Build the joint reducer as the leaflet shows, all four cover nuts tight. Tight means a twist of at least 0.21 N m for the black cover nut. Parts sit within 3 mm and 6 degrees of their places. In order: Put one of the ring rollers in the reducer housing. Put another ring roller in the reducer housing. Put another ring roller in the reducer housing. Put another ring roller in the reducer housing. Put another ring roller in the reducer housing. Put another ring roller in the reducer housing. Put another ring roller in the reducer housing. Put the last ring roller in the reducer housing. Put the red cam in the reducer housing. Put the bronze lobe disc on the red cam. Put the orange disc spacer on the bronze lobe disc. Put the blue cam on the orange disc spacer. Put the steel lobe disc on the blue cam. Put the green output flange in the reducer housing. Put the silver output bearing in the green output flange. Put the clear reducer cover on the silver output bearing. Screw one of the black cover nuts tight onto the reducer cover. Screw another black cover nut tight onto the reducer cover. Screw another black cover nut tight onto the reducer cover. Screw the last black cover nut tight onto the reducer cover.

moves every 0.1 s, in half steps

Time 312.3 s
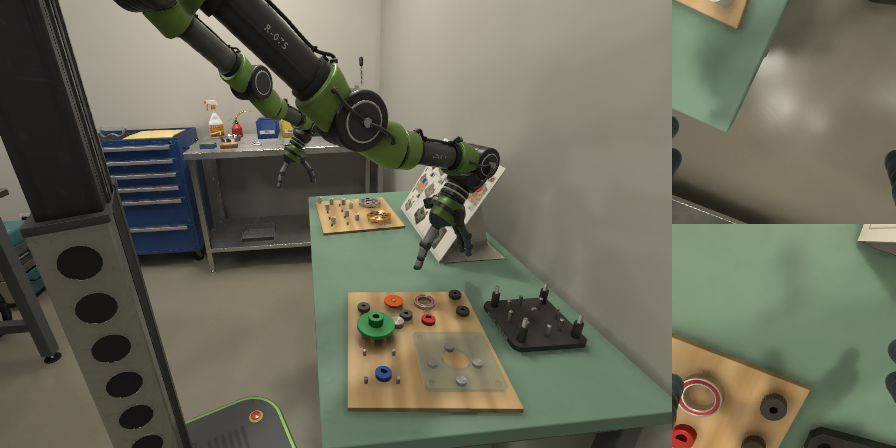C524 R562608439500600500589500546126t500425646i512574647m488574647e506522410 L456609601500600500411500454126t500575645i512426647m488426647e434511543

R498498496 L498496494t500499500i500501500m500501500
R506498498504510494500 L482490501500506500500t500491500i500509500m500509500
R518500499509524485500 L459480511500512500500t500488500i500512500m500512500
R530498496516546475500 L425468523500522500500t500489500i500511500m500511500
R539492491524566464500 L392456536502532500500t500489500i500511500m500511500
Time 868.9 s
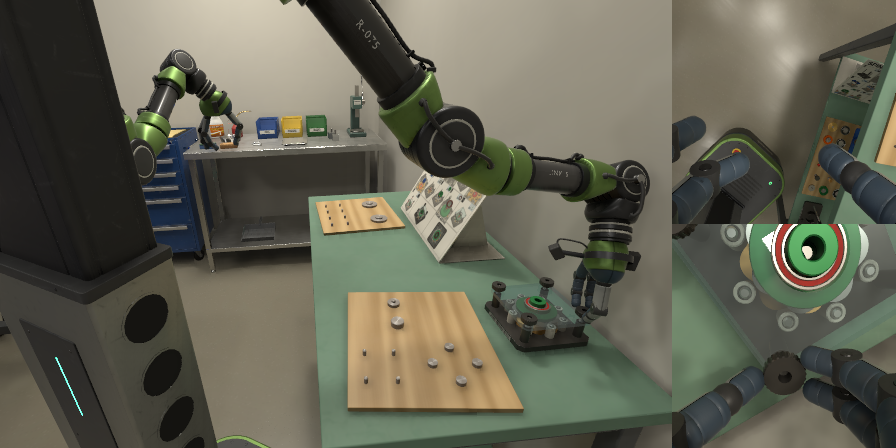C524 R617609388503599511528489595024t500478646i512519647m488519646e538527386 L413553527505598517595490528057t500531645i512443647m488471647e383545440

R498494498500382498500t500497500i500504500
R498496498498374498500
R498496498498370498500
R500498498498370498500m500501500
R500500498500370498500i500501500m500501500
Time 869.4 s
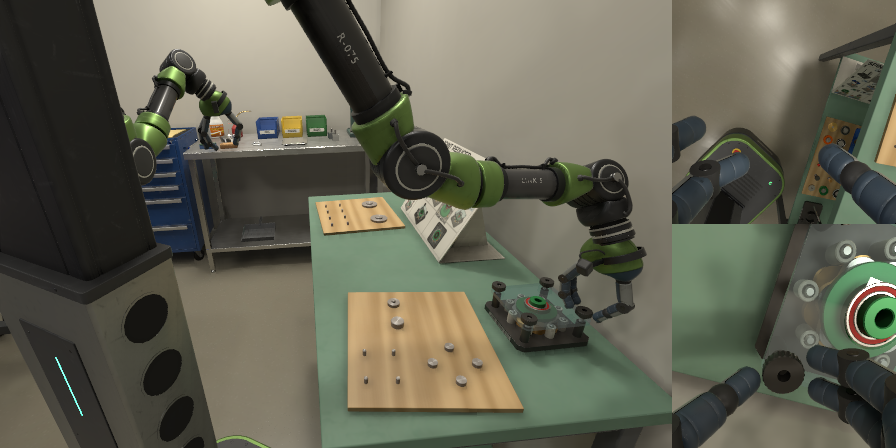C524 R617609389493599509441489580029t500476646i512523647m488523646e527535384 L413553527505598517595490528057t500531645i512443647m488471647e383545440

R500502500500372498500t500499500
R500504500500378498500
R500504500500392496500
R500502498500426496500
hold
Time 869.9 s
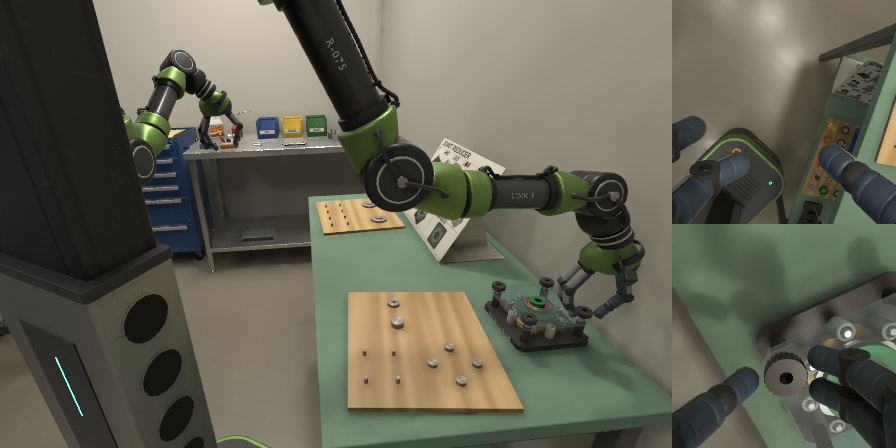C524 R617610389490599502402490517031t500475646i512524647m488523646e521538381 L413553527505598517595490528057t500531645i512443647m488471647e383545440

hold
hold
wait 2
Rt500505500i500494500m500496500
hold
Rt500505500i500494500m500496500
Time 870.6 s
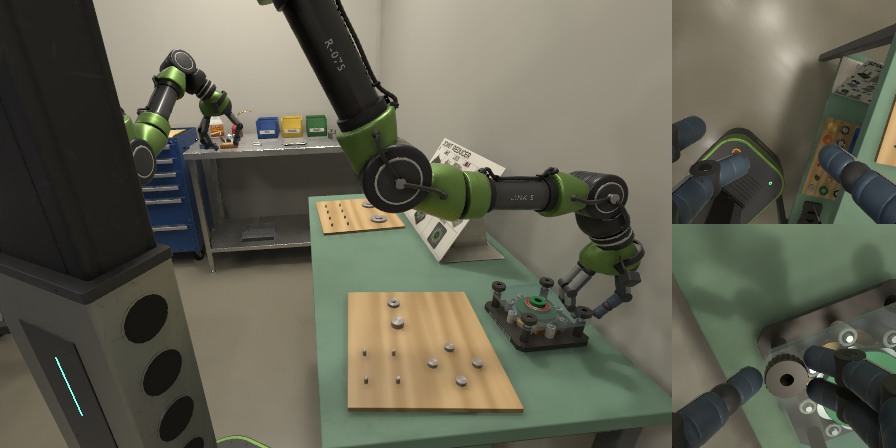C524 R617610389490600502402490515025t500478646i512520647m488521646e520538381 L413553527505598517595490528057t500531645i512443647m488471647e383545440

Rt500505500i500494500m500496500
Rt500501499i500499499m500495500
Rt500502499i500498499m500499500
Rt500506498i500495498m500497499
Rt500511497i500491498m500494498
R498498498500520500500t500510497i500492498
R498498498500556500500m500494498
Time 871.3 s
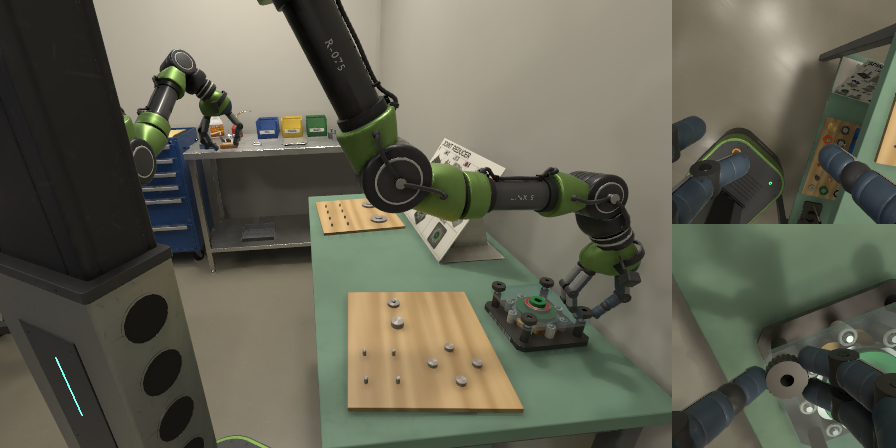C524 R617610389490600502402490517019t500481645i512517647m488518647e520538381 L413553527505598517595490528057t500531645i512443647m488471647e383545440

R496498498500592500500t500508497
R496498498500620500500
R496498498500636500500t500510497i500492497m500493498
R496498498500644500500t500511496i500491497m500493497
R494498498500646500500t500513495m500492497
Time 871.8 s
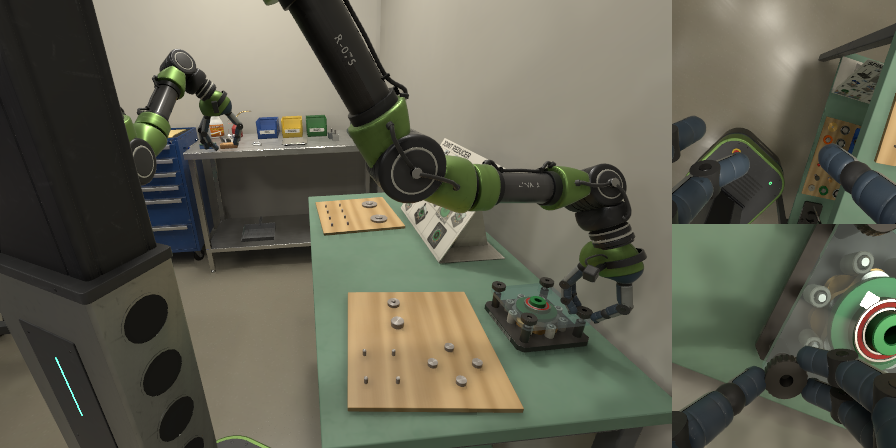C524 R617610388495599510446489583019t500481645i512517647m488518646e526535384 L413553527505598517595490528057t500531645i512443647m488471647e383545440

R494498498498646500500
R494498498498640502500t500512496i500491497
R496496500498632502500
R496496500500602502500
R496496500500562502500
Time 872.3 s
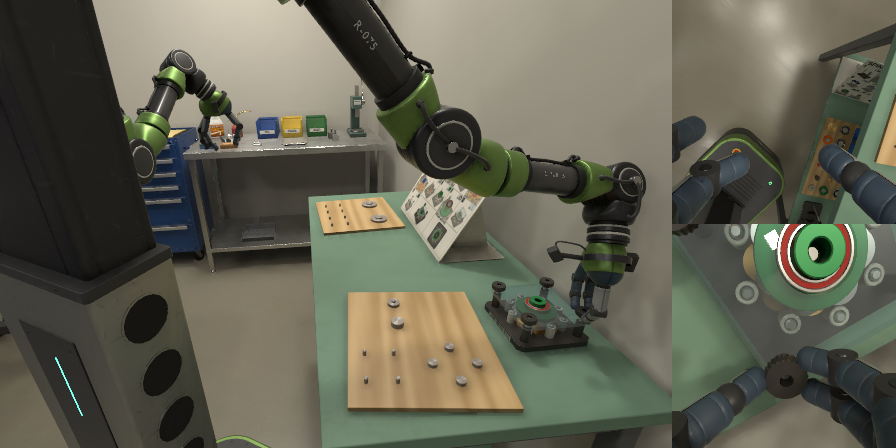C524 R616610388505599510538489592019t500481645i512517647m488518646e538527386 L413553527505598517595490528057t500531645i512443647m488471647e383545440

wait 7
R498496500
hold
hold
hold
Rt500511496
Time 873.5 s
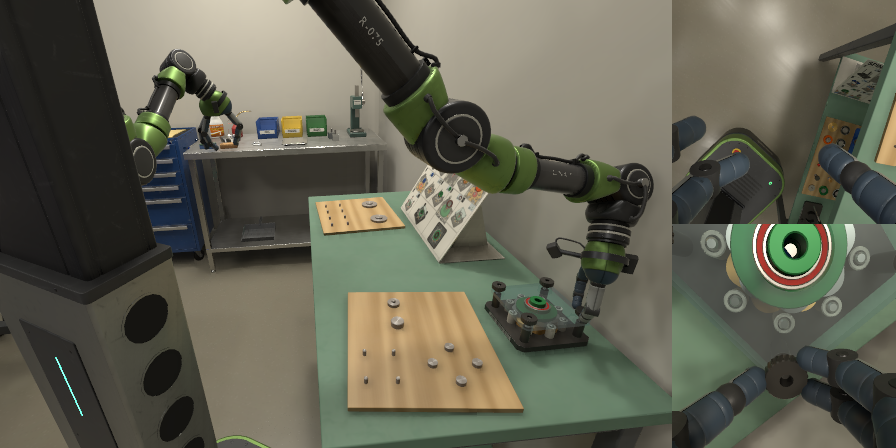C524 R616610388505599509548489587019t500481645i512517647m488518646e540525386 L413553527505598517595490528057t500531645i512443647m488471647e383545440

R500494500500488500500t500505499i500496499m500496499
R500492500500470500500t500499500i500501500m500501500
R500490500500436498500t500499500i500502500m500502500
R500490500500404498500t500498500i500503500m500503500
R500492500500382498500t500498499i500504500m500504500
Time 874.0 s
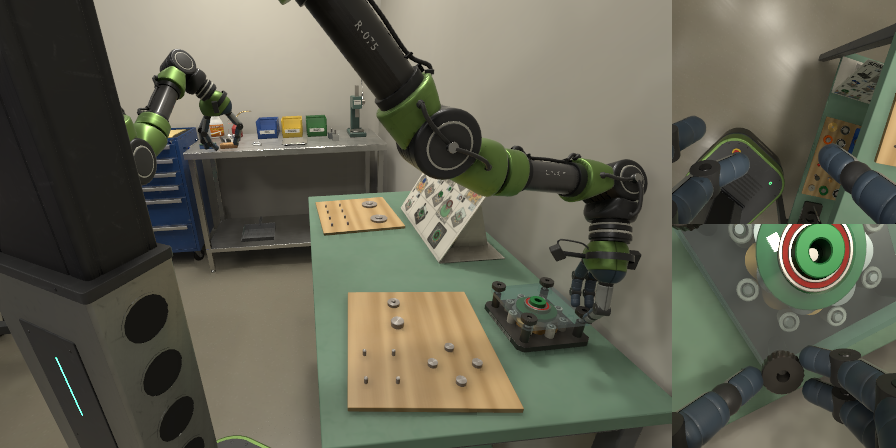C524 R617609389503599511520489597024t500478646i512519647m488519646e536529386 L413553527505598517595490528057t500531645i512443647m488471647e383545440

R500494498498374500500t500498499
R500496498498372498500t500498499
R500498498498370498500t500499500
R498500498500370498500i500502499m500501500
R498502498500372498500
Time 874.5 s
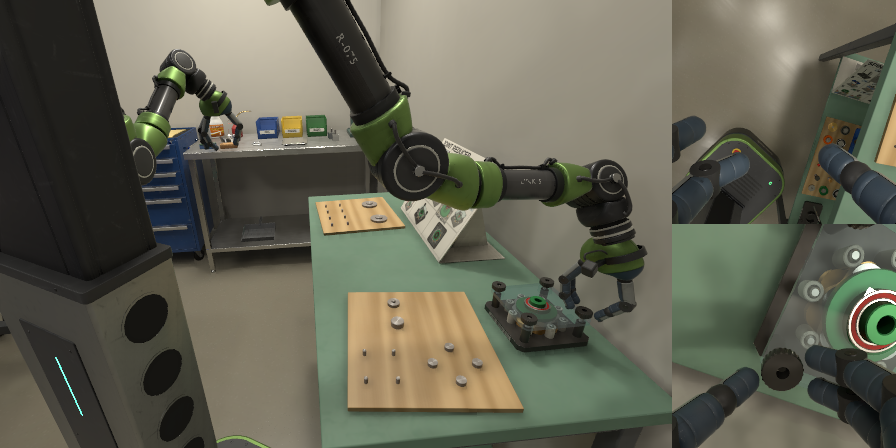C524 R617609389493599509433489574030t500475645i512522647m488522646e525536383 L413553527505598517595490528057t500531645i512443647m488471647e383545440

R498504498500378498500m500501500
R500506500500392496500i500501500
R500504498500426496500
hold
R498498498500486498500
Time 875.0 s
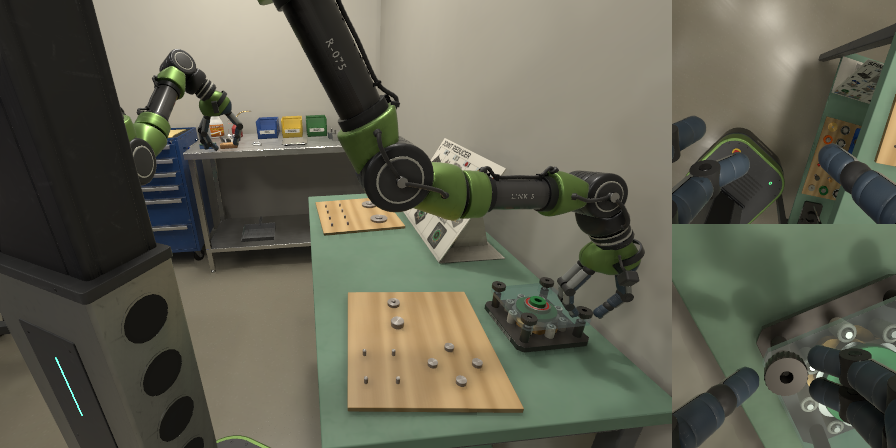C524 R617610389490599502402490516031t500475645i512524646m488523646e520538381 L413553527505598517595490528057t500531645i512443647m488471647e383545440

hold
hold
R498498498
Rt500504500i500496500m500496500
hold
Rt500504500i500496500m500496500
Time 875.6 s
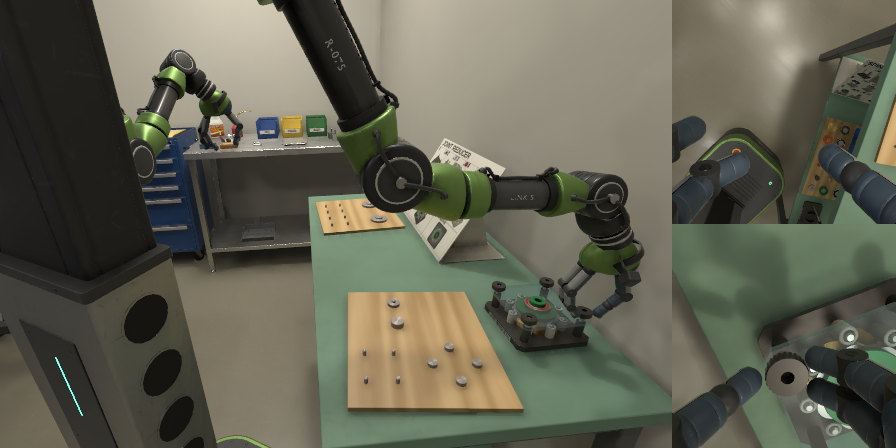C524 R617610389491600502401490514026t500478645i512521646m488521646e520538381 L413553527505598517595490528057t500531645i512443647m488471647e383545440

Rt500504500i500496500m500496500
Rt500504500i500501500m500496500
Rt500501500i500501500m500500501
R498498498500520500500t500503499i500496499m500498499
R496498496500556500500t500507497i500492498m500494497
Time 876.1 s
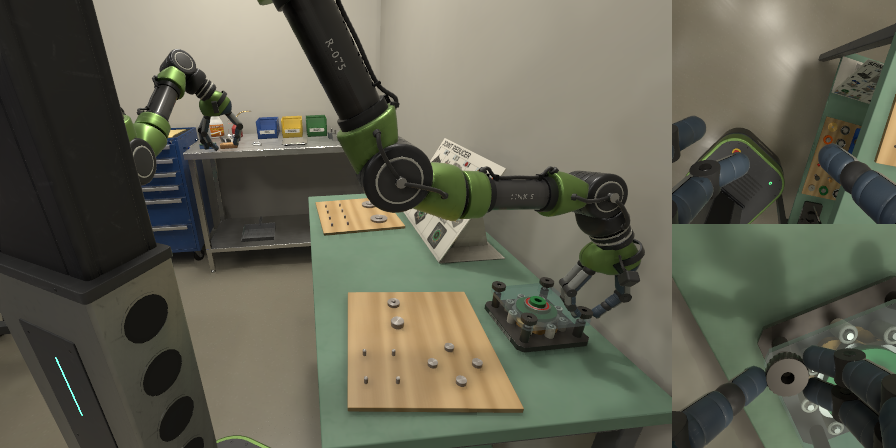C524 R617610389490600502403490520021t500481645i512520646m488519647e520538381 L413553527505598517595490528057t500531645i512443647m488471647e383545440

R496498496500594502500t500505498i500494499m500495498
R496498496500622500500t500506498i500495499m500495499
R494498496500636500500t500507498
R494498496500642500500t500508497
R494498496500644500500t500510497i500495498m500495498
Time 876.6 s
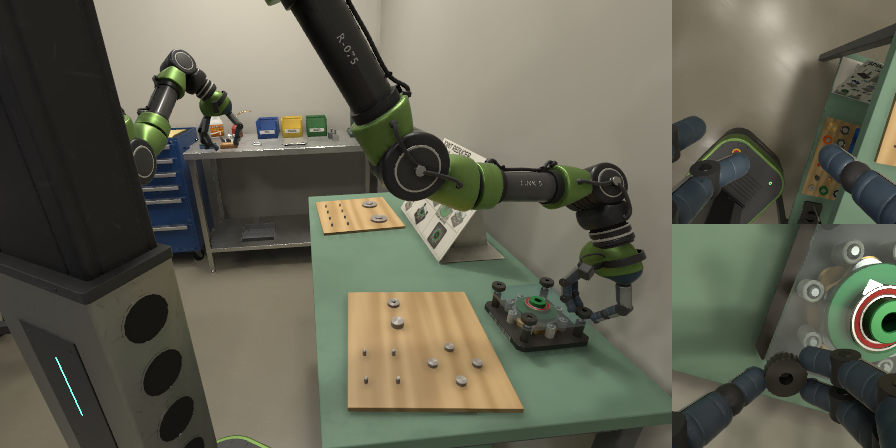C524 R617610388496599511455489588019t500481645i512518646m488517646e526535384 L413553527505598517595490528057t500531645i512443647m488471647e383545440

R494498498498646500500t500511496i500494498m500494498
R494498500498640502500m500493497
R494498500500632502500i500493498
R494496500500602502500
R494496500500562502500m500494498
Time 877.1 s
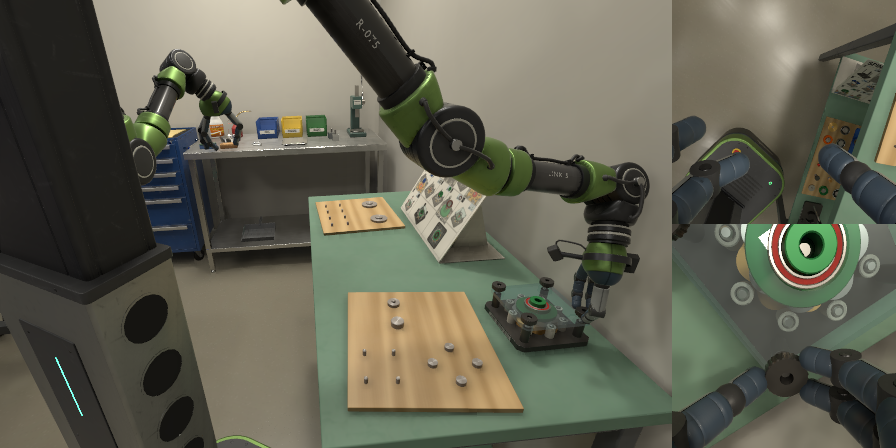C524 R616610388506599510543489590019t500481645i512518646m488517646e538527385 L413553527505598517595490528057t500531645i512443647m488471647e383545440

hold
hold
hold
hold
R496494500500488500500t500508497i500495498m500495498
R498492500500470500500t500503499i500498499m500498499
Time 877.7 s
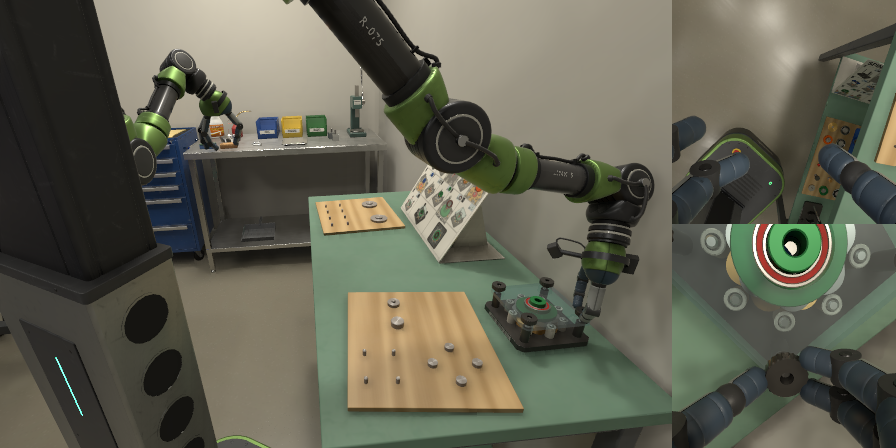C524 R616610388506599509548489587019t500481645i512518646m488517646e540526386 L413553527505598517595490528057t500531645i512443647m488471647e383545440

R498490502500434500500t500499500i500501500m500501500
R500490502500402500500t500498500i500502500m500502500
R500490500500380498500t500497500i500503500m500503500
R500494500500372498500i500503500m500503500
R500496498500370498500
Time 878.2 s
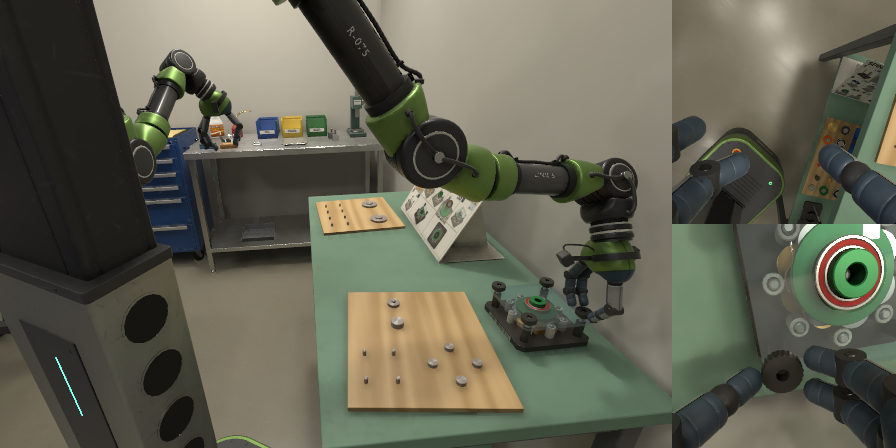C524 R616609389498599511484489598026t500477645i512521646m488520646e532532385 L413553527505598517595490528057t500531645i512443647m488471647e383545440

R500498498498370498500
R500500498498370498500
R500502500500372498500
R500504500500378498500i500501500m500501500
R500504500500392496500
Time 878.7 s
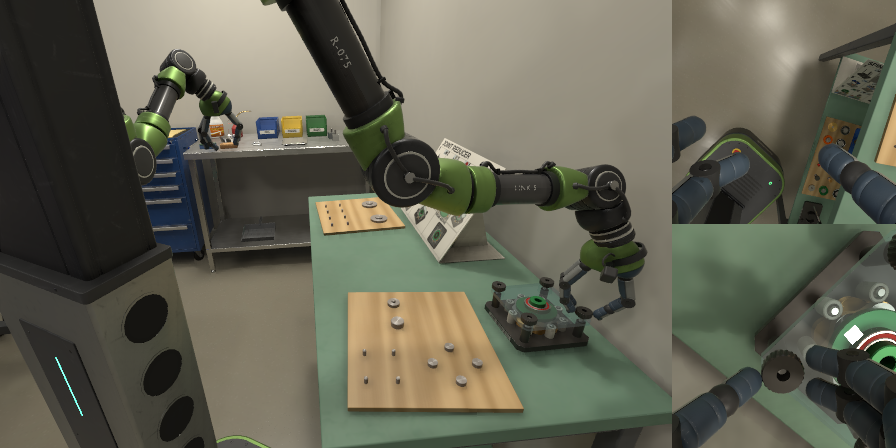C524 R617610389490599505412489545028t500477645i512523646m488521646e522537382 L413553527505598517595490528057t500531645i512443647m488471647e383545440

R500502498500426496500m500501500
Rt500499500m500502500
hold
hold
hold
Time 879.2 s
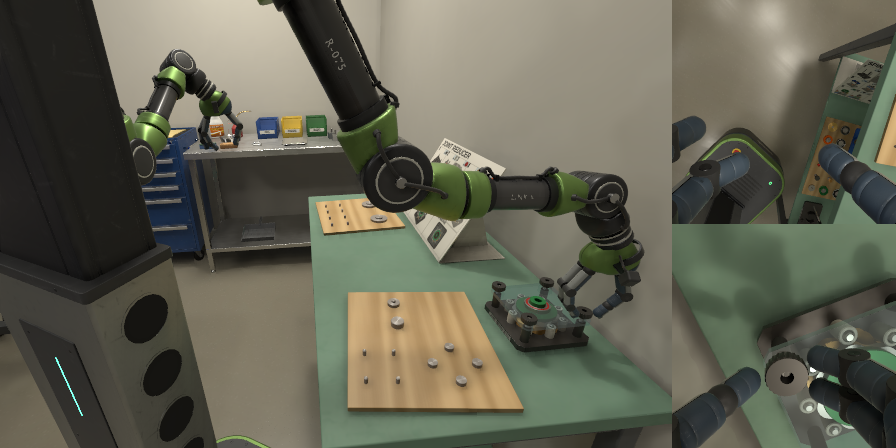C524 R617610389490600502402490515030t500476645i512523646m488523646e520538381 L413553527505598517595490528057t500531645i512443647m488471647e383545440

hold
hold
Rt500499500
R496500498
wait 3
Rt500503500i500496500m500497500
Rt500504500i500495500m500496500
hold
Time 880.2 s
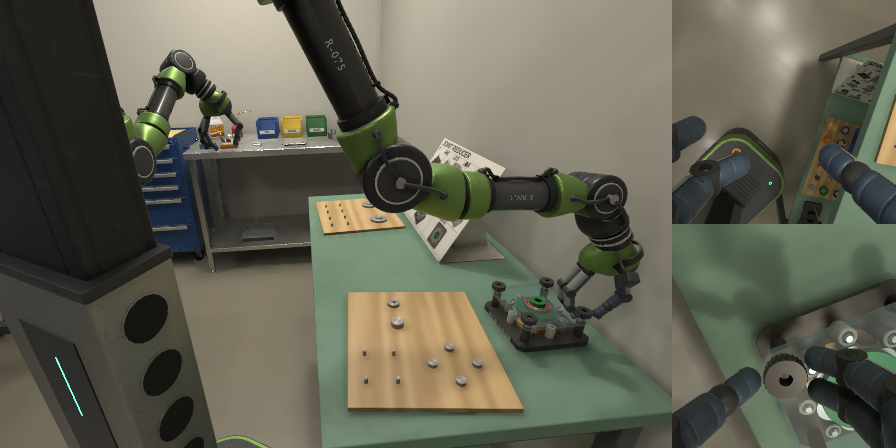C524 R617611389490600502402490515026t500477645i512521647m488521646e520538381 L413553527505598517595490528057t500531645i512443647m488471647e383545440

Rt500504500i500495500m500496500
Ri500495500m500496500
Rt500499500i500499500m500496500
R498498498500506500500m500499500
R498498498500536500500t500504499i500496499m500498500
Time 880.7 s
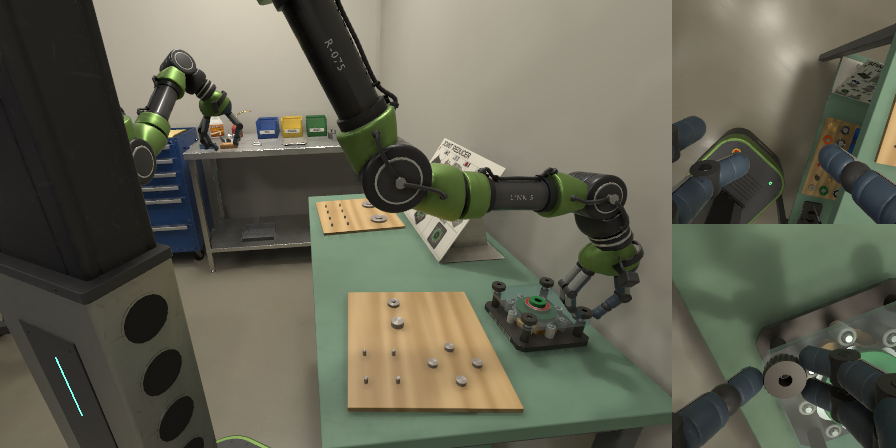C524 R617610389490599502402490517023t500478645i512518647m488518647e520538381 L413553527505598517595490528057t500531645i512443647m488471647e383545440

R498498496500574500500t500509497i500492497m500495498
R498498496500608500500
R498498496500630500500t500509498m500494498
R496498496500640500500t500508498i500494498
R496496496500644500500t500510497i500493498m500493498
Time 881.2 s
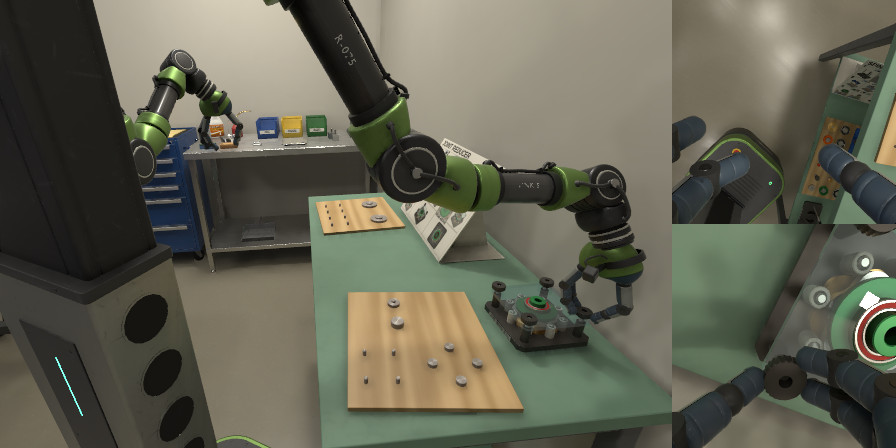C524 R616611388494599510446488583019t500480645i512516646m488517646e525536383 L413553527505598517595490528057t500531645i512443647m488471647e383545440

R496496498498646500500t500510496i500492497m500492497
R496498498498644500500t500511496
R496496498498636500500
R496496498500620500500
R496496498500582502500
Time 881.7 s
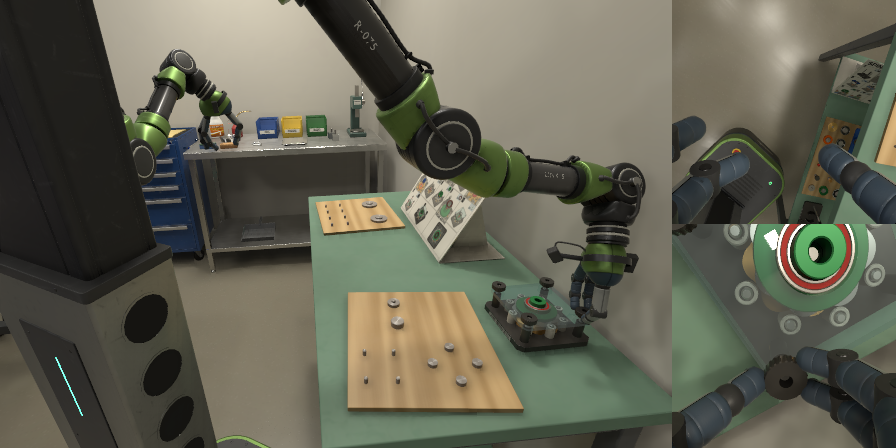C524 R616611388505599510538489592019t500481644i512516646m488517646e537528386 L413553527505598517595490528057t500531645i512443647m488471647e383545440

R496496498500544502500
hold
hold
hold
hold
R498494498500488500500t500505499i500495499m500495499
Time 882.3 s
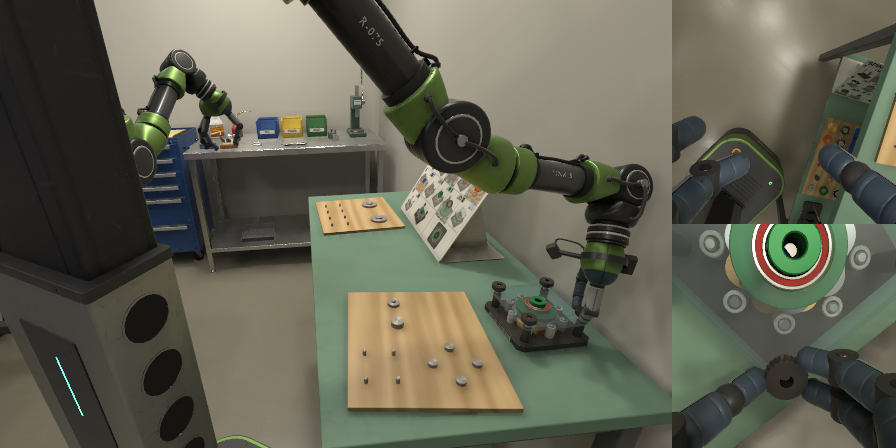C524 R616611388506599509549489587019t500481644i512517646m488518646e540525386 L413553527505598517595490528057t500531645i512443647m488471647e383545440

R498490498500470500500t500499500i500499500m500499500
R500488498500436500500t500498500i500501500m500501500
R500488500500404498500t500497500i500502500m500503500
R500492500500382498500t500497500i500503500m500504500
R500496500500372498500t500498500m500503500
